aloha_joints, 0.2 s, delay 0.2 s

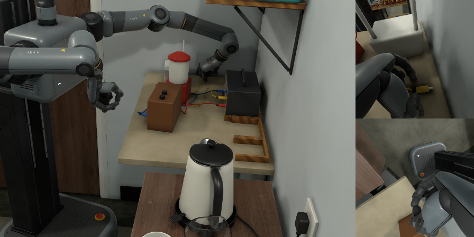R joints 54 112 -43 127 -50 69 -3, 421 -185 226, 58 61 -54, -59 -14 -79, 0, tips 16 41 107, 24 51 108, 6 44 69, -13 41 62. L joints 79 68 -119 33 -64 99 12, 485 609 28, -3 46 -89, 85 48 21, 11, tips 17 -27 107, 26 -66 109, 6 -43 74, -13 -40 67. Torso joints 579. Base. Camera 962 -1210 798, -28 83 -48, 94 35 5
[1.381, 1.188, -2.078, 0.573, -1.108, 1.729, 0.215, 0.12, 0.017, -0.027, 0.107, 0.026, -0.066, 0.109, 0.006, -0.043, 0.074, -0.013, -0.040, 0.067, 0.942, 1.959, -0.757, 2.209, -0.865, 1.210, -0.052, 0.00, 0.016, 0.041, 0.107, 0.024, 0.051, 0.108, 0.006, 0.044, 0.069, -0.013, 0.041, 0.062, 0.579, 0.000, 0.000, 0.000]

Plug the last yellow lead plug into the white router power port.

[1.360, 1.186, -2.075, 0.567, -1.104, 1.714, 0.209, 0.12, 0.017, -0.027, 0.107, 0.025, -0.066, 0.109, 0.006, -0.043, 0.075, -0.013, -0.041, 0.066, 0.942, 1.960, -0.757, 2.209, -0.865, 1.209, -0.053, 0.00, 0.017, 0.042, 0.106, 0.024, 0.050, 0.108, 0.006, 0.044, 0.069, -0.013, 0.041, 0.062, 0.579, 0.000, 0.000, 0.000]
